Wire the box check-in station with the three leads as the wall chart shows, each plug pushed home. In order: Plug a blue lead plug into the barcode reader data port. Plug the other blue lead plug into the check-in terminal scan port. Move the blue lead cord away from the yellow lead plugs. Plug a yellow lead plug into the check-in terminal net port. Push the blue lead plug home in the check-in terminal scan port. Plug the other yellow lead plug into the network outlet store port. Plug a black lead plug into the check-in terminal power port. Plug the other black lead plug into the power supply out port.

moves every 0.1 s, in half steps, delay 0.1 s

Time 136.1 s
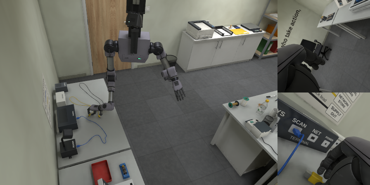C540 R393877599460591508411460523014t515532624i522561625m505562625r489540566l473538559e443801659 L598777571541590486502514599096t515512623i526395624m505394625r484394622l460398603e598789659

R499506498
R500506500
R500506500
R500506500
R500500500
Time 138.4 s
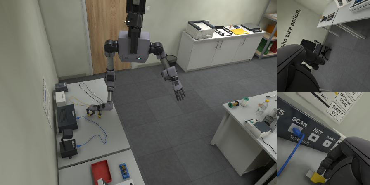C540 R391878600461592507411461523014t515532624i522561625m505562625r489540566l473538559e441802659 L598777571541590486502514599096t515512623i526395624m505394625r484394622l460398603e598789659

R497504502i500501500
R492504503498498497500
R491504504495498489500m500499500
R489504505493498483500
R489504505489498478500
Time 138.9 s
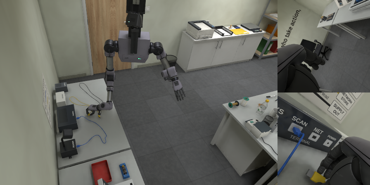C540 R389878600464593505409464523015t515532624i522563626m505562625r489540566l473538559e440802661 L598777571541590486502514599096t515512623i526395624m505394625r484394622l460398603e598789659

R491504504487498475500i500499499
R492504506485498476500i500498499
R491504504485498476500
R494502505485500479500m500499500
R495502504484500482500
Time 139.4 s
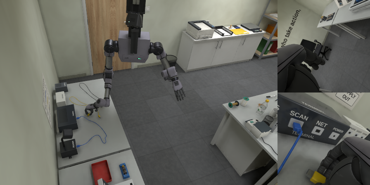C540 R388879601484598493404486524015t515532624i522562625m505562625r489540566l473538559e434801671 L598777571541590486502514599096t515512623i526395624m505394625r484394622l460398603e598789659

R498502501490500490500i500499500m500499500
Rt501502500
hold
Rt501505499m500497499
R500502500t501514496i500494498m500493497r500500498l500500498
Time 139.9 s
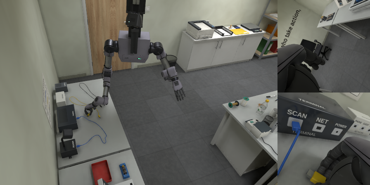C540 R387880601492599486403496525015t515531625i522562625m505561626r489540566l473538559e431800675 L598777571541590486502514599096t515512623i526395624m505394625r484394622l460398603e598789659

R500502500t502522492i499490497m500489495r500500497
Rt502524490i499488495m500488494l500500497
Rt502524491i499487496r500500497
Rt502523491m500488495r500500497l500500498
Ri499488496l500500498
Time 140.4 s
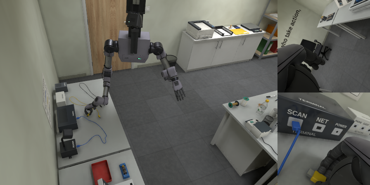C540 R387880601492599486403496525011t515534624i522561625m505560625r489540563l473538556e431800674 L598777571541590486502514599096t515512623i526395624m505394625r484394622l460398603e598789659

Rr500500497l500500498
hold
R500498500r500501497l500501498
R498482501498502501500
R494466502497506502500
